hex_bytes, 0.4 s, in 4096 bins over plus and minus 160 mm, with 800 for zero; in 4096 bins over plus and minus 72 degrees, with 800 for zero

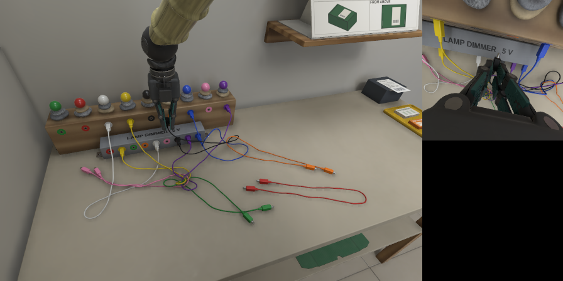R -118 427 576, -1 100 -1, 98 1 22, 11. Base. Camera 1351, 2 66 75, 100 -4 0

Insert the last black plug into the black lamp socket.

8B66118E37DF80277EFFF800800800
